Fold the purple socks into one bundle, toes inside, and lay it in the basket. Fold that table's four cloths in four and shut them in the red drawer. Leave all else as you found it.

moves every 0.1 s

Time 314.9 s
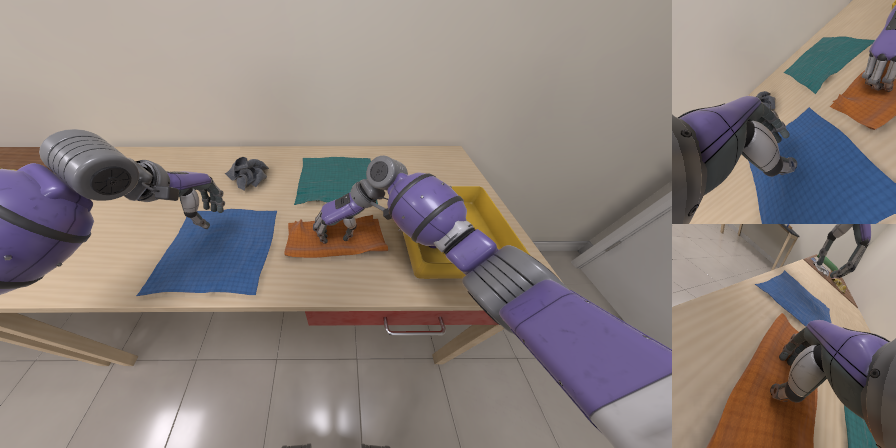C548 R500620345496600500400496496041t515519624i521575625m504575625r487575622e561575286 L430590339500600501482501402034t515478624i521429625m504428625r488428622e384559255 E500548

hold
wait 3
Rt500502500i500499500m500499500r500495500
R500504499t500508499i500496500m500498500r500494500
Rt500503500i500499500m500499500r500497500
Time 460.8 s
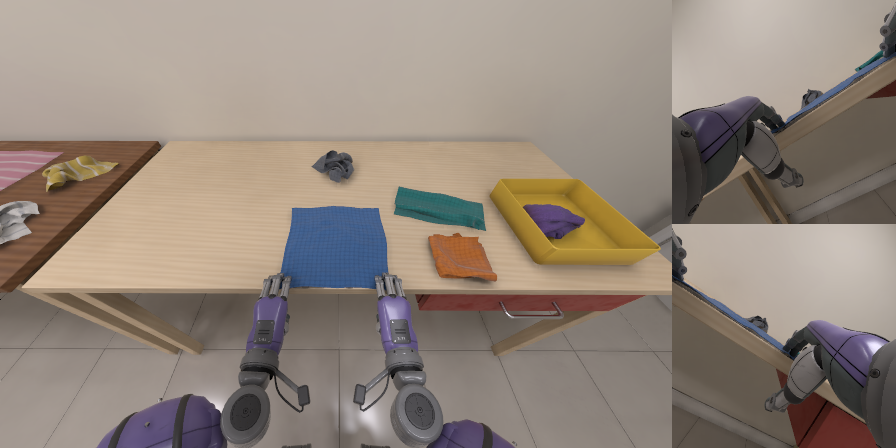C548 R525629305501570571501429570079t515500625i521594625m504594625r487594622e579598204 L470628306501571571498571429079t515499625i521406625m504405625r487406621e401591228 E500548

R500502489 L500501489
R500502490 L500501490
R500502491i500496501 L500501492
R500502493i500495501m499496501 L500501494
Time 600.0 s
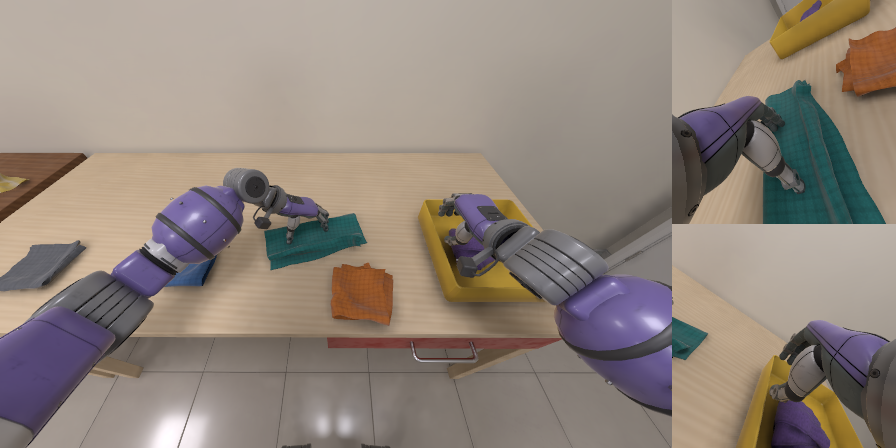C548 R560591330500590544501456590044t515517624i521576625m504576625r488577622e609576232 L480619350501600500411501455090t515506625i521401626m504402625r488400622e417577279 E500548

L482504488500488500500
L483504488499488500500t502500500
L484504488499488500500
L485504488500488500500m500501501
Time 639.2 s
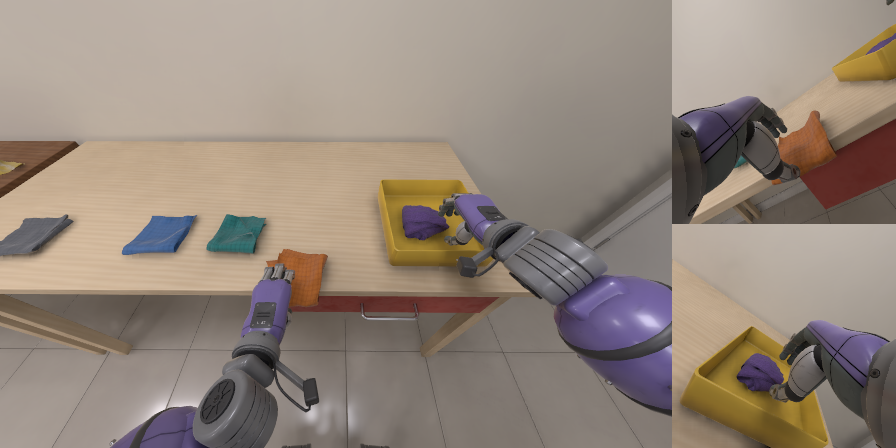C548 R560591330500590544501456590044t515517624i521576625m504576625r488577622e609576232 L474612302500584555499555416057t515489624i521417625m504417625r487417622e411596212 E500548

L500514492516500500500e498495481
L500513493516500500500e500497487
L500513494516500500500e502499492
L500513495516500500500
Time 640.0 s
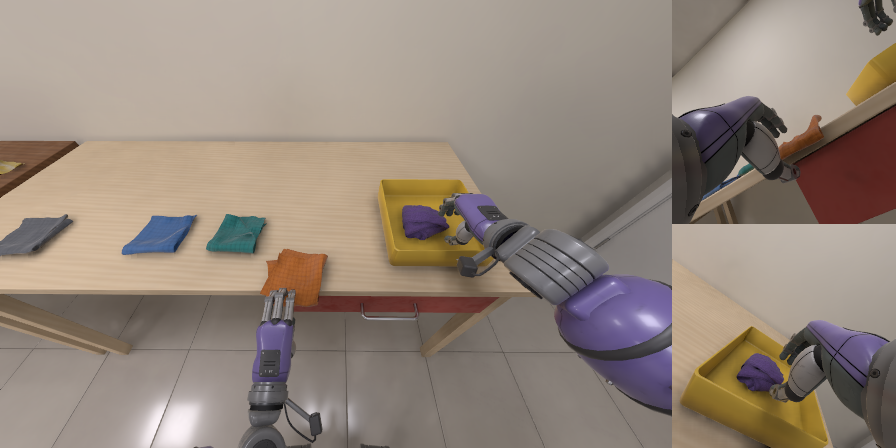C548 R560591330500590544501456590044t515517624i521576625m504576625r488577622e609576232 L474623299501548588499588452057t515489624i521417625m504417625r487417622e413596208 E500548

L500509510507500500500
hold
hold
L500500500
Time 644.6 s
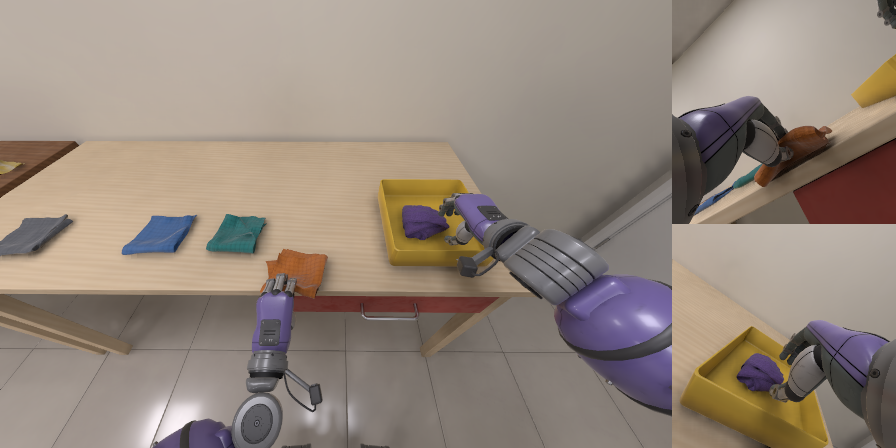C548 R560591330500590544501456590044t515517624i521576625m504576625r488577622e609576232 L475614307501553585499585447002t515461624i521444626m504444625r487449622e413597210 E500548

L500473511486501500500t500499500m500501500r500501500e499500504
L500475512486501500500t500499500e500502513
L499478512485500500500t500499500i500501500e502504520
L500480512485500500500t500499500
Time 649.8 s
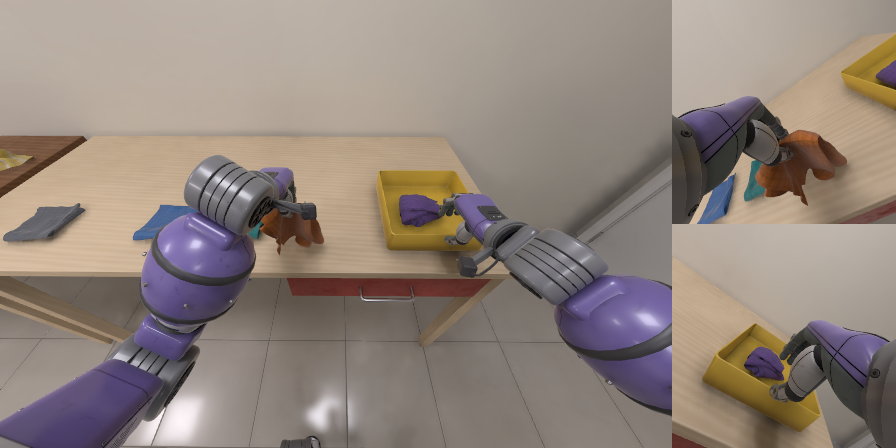C548 R560591330500590544501456590044t515517624i521576625m504576625r488577622e609576231 L475582336501597524498524403003t515462624i521445626m504445625r487450622e433594266 E500548

L500500516 B484500500
L500499517 B484500500
L500500517 B483500500
L500500516 B483500500
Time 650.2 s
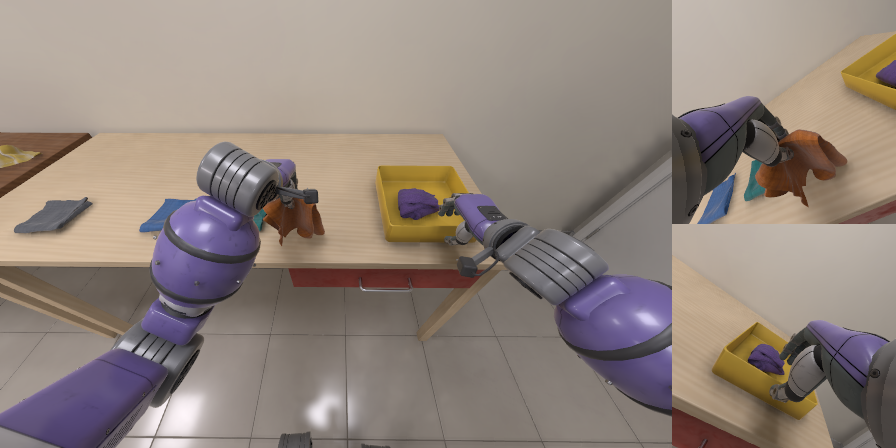C548 R560591330500590544501456590044t515517624i521576625m504576625r488577622e609576232 L475582344501597524498524403003t515462624i521445626m504445625r487450622e434592270 E500548

L500500515 B484500500
L500500515 B485500500
L500500516 B485500500
L500500514 B486500500
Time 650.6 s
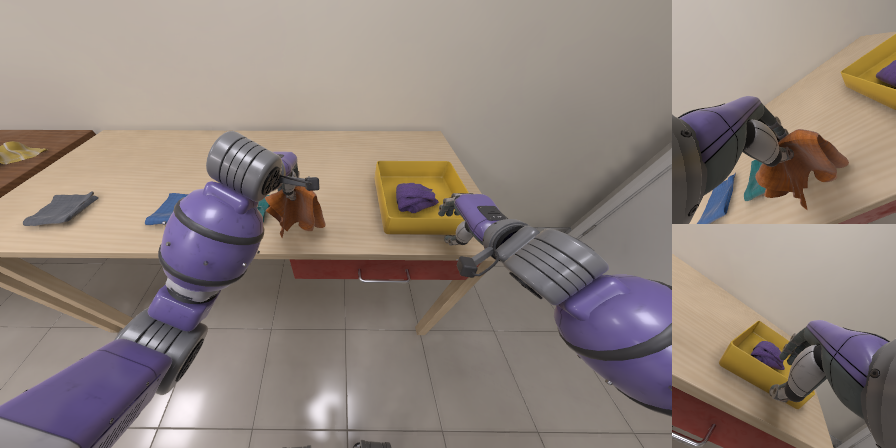C548 R560591330500590544501456590044t515517624i521576625m504576625r488577622e609576231 L475583350501597524498524403003t515462624i521445626m504445625r487450622e436590273 E500548

L500499512 B487500500
L500500512 B488500500
L501500511 B489500500
L501500509 B491500501
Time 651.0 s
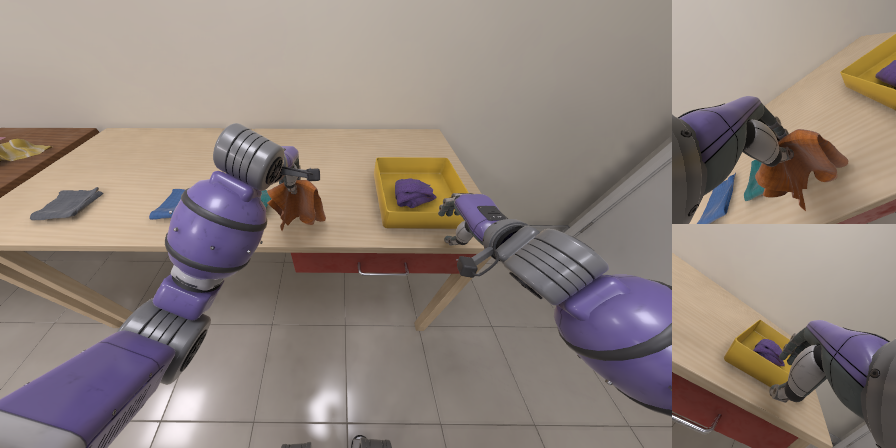C548 R560591330500590544501456590044t515517624i521576625m504576625r488577622e609576232 L476582355501597524498524403003t515462624i521445626m504445625r487450622e437589276 E500548

L500500507 B492500501
L500500507 B494500500
L500500505 B495500500
L500500503
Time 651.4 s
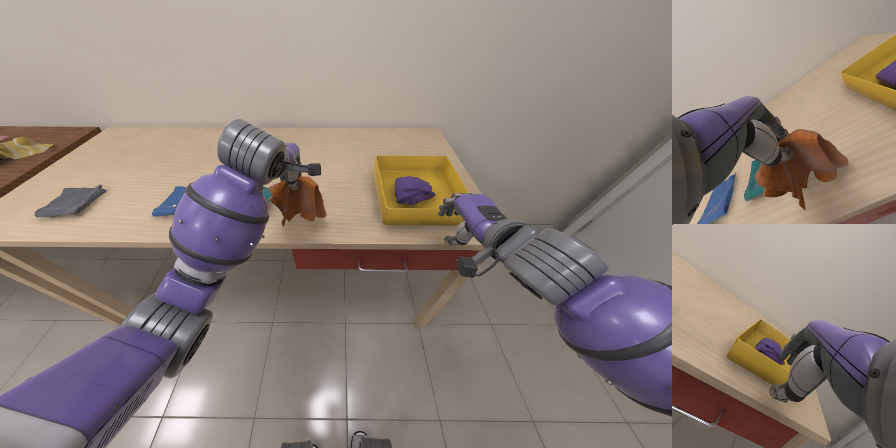C548 R560591330500590544501456590044t515517624i521576625m504576625r488577622e609576232 L476582358501597524498524403003t515462624i521445626m504445625r487450622e437588277 E500548

hold
hold
hold
hold
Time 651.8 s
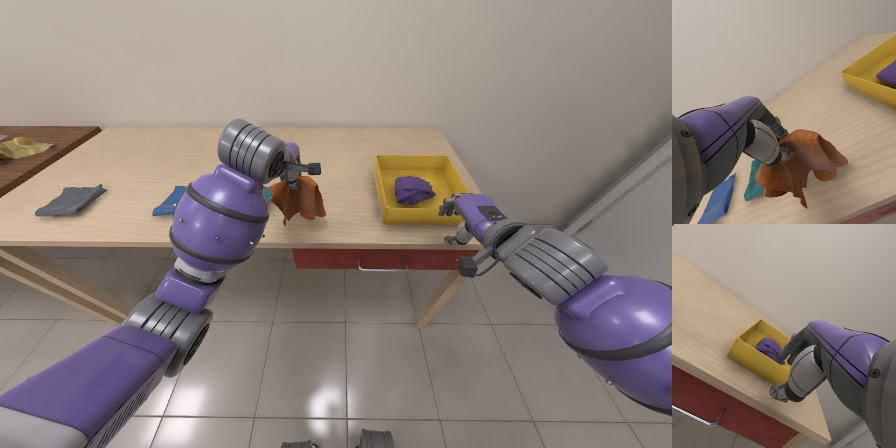C548 R560591330500590544501456590044t515517624i521576625m504576625r488577622e609576231 L476582358501597524498524403003t515462624i521445626m504445625r487450622e437587277 E500548

hold
hold
hold
hold
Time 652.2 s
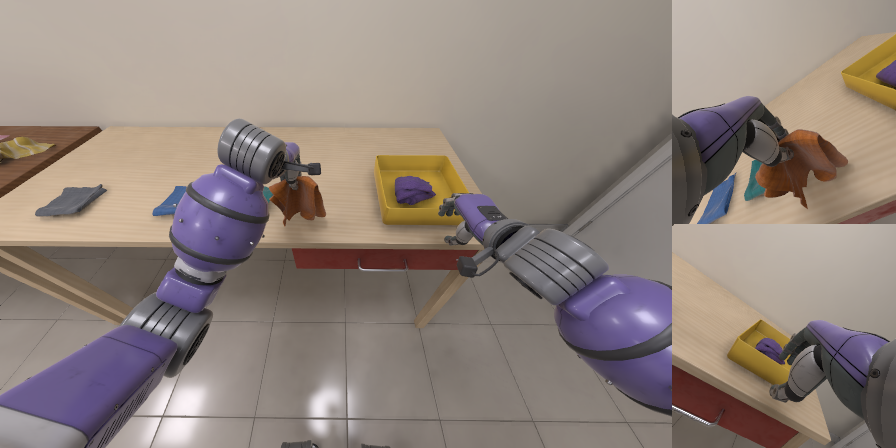C548 R560591330500590544501456590044t515517624i521576625m504576625r488577622e609576232 L476582358501597524498524403003t515462624i521445626m504445625r487450622e437587277 E500548

hold
hold
hold
hold
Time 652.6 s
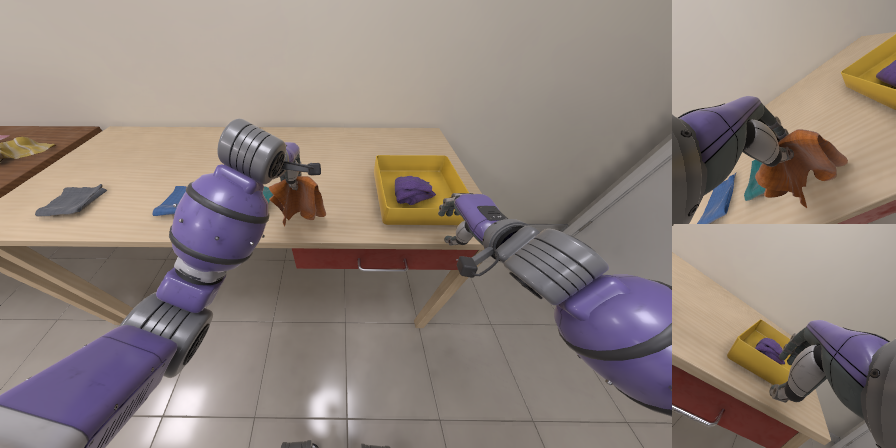C548 R560591330500590544501456590044t515517624i521576625m504576625r488577622e609576232 L476582358501597524498524403003t515462624i521445626m504445625r487450622e437588277 E500548

hold
hold
hold
R495506498501500500500
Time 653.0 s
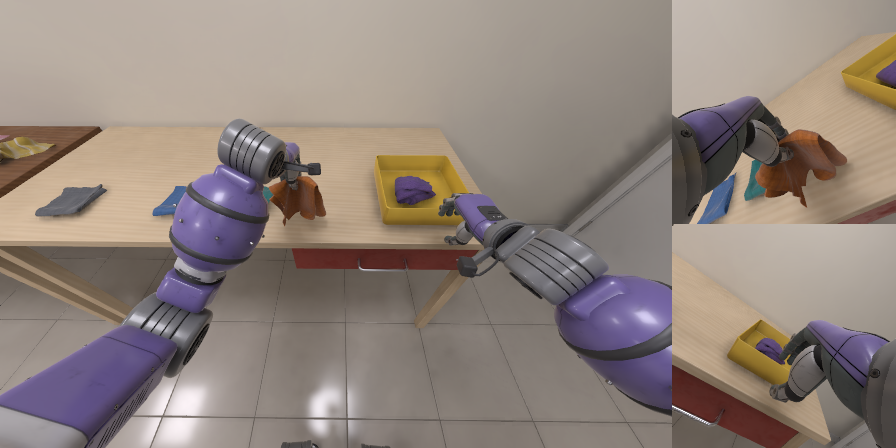C548 R560591330500590544501456590044t515517624i521576625m504576625r488577622e609576232 L476582358501597524498524403003t515462624i521445626m504445625r487450622e437588277 E500548

R490513497t500501500r500499500
R484520495502500500500t500505500i500497500m500498500
R480525494503501500500t500502500i500498500r500498500
R479528493503501500500t500503500i500498500r500499500
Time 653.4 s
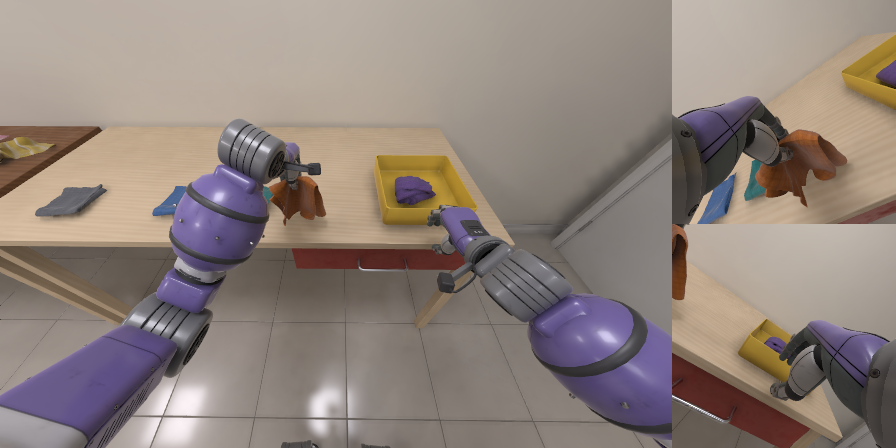C548 R555598329500588547501453588040t515520624i521575625m504575625r488576622e603584229 L476582358501597524498524403003t515462624i521445626m504445625r487450622e437587277 E500548

R480529494504501500500t501500500r500499500
R481532495505500500500t500499500
R482531495507500500500t500499500m500499500r500499500e475519480
R483531496508500500500e474518480
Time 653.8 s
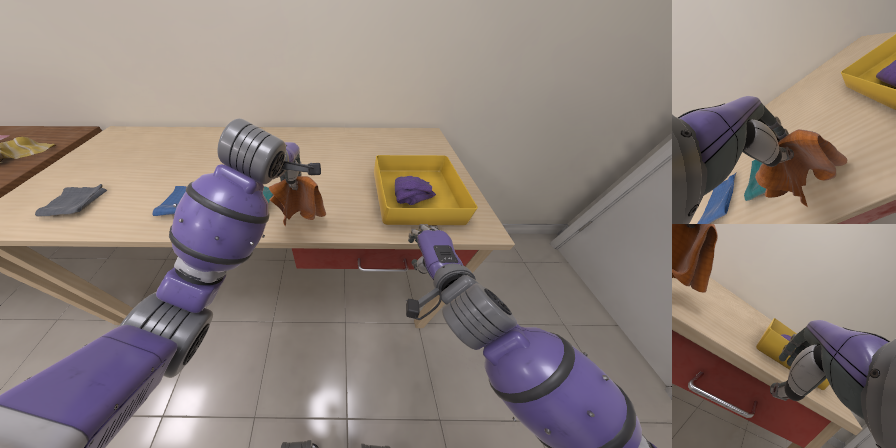C548 R547610327501585552502448585039t515520624i521573625m504574625r488575622e592593221 L476582358501597524498524403003t515462624i521445626m504445625r487450622e437587277 E500548

R482532497508500500500t500501500r500499500e469518479
R483532499508500500500
R484533499508500500500t499500500r500499500
R485533500508500500500t500501500i500499500m500499500
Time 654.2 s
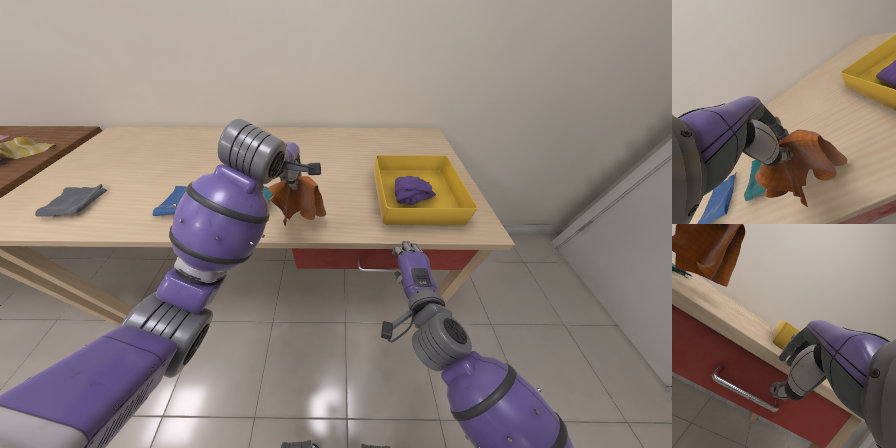C548 R539625326501577563502437577038t515520624i521573625m504573625r488574622e577601213 L476582358501597524498524403003t515462624i521445626m504445625r487450622e437587277 E500548

R486532501508500500500t500501500i499500500m500499500r500499500e454513484
R488527501506500499500t500505500i500498500m500499500e462509490
R492520501504500499500t500501500i500499500e479505498
R496510501503500500500t500499500e493502501
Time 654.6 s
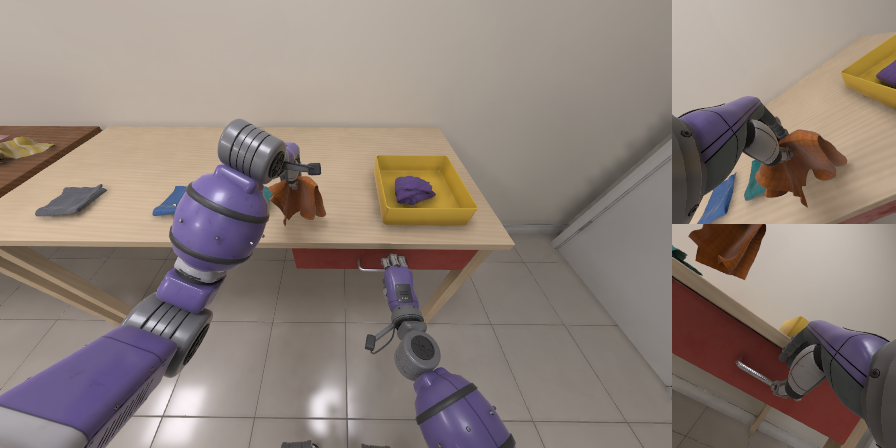C548 R534637327502572570501430571034t515523624i521572625m504572625r488573622e561605209 L476582358501597524498524403003t515462624i521445626m504445625r487450622e437587277 E500548

R499503500t500498500
hold
hold
hold
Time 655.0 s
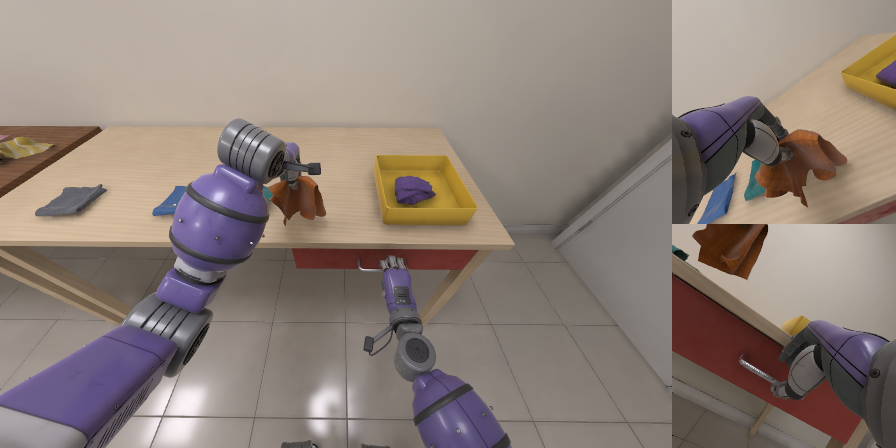C548 R533638327501570571501429570036t515521624i521572625m504572625r488573622e561605209 L476582358501597524498524403003t515462624i521445626m504445625r487450622e437587277 E500548

R500504506t500502500i500498500m500498500r500498500
R500508511t500505500m500499500r500497500
R500512515499500499500t500502500m500498500r500498500
R500515516t500505499i500497500m500498500r500498500
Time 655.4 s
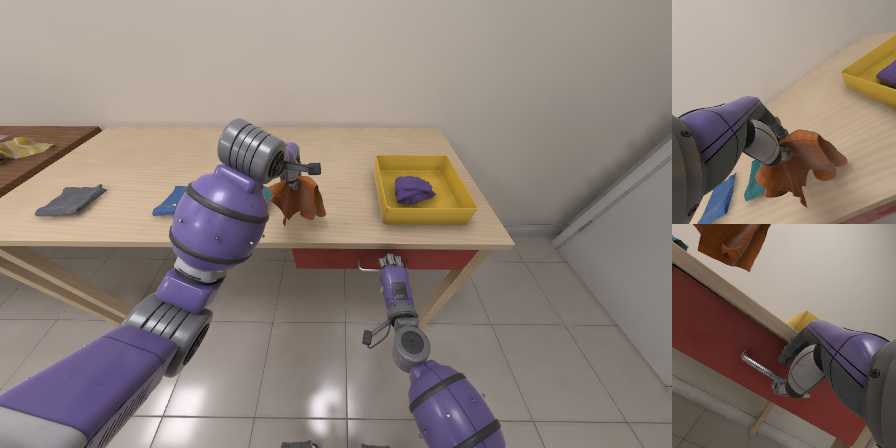C548 R533641331502571571501429571031t515525624i521570625m504571625r488570622e560606213 L476582358501597524498524403003t515462624i521445626m504445625r487450622e437587277 E500548

R500515516500500500500t501511498i500493499m500496499
R500513514t500501500i500499500m500499500
R500508508t500497501
R500503503
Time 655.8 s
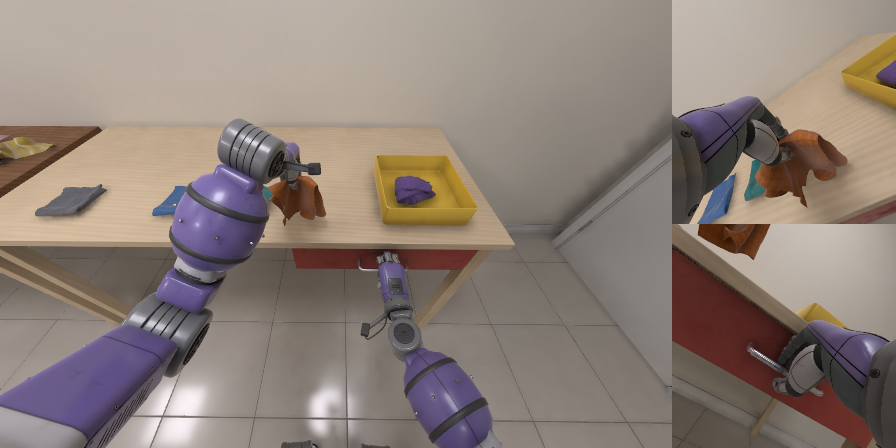C548 R533646336502571571501429571026t515527624i521568625m504569625r488569622e560607220 L476582358501597524498524403003t515462624i521445626m504445625r487450622e437587277 E500548

hold
Rt500502500i500498500m500497500r500497500
Rt500504499m500499500
Rt501511497i500494499m500497499
Rt500501500i500499500m500499500
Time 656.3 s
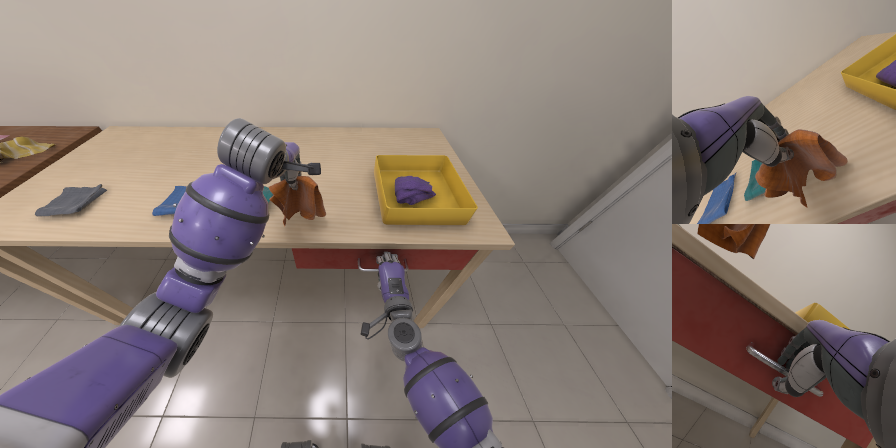C548 R533646337502571571501429571020t515531623i521565625m504567625r488566621e560607220 L476582358501597524498524403003t515462624i521445626m504445625r487450622e437587277 E500548

Rt500506499i500497499m500498499r500496500
Rt499496502i500500501m500499501r500498500
Rt499500500i500499500m500499500r500498500
Rt501512496i500493498m500496499r500499500
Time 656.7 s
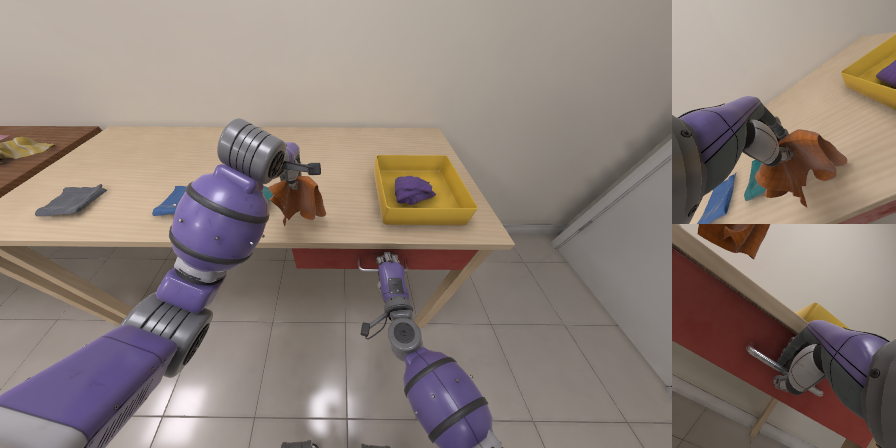C548 R533646337502571571501429571017t515532624i521564625m504565625r488564622e560607220 L476582358501597524498524403003t515462624i521445626m504445625r487450622e437587277 E500548

Rt500502500i500496500m500496500r500496500
Rm500496501
Rt500496502i500503501m500501501r500496500
Rt501507498i500497499m500498499r500499500
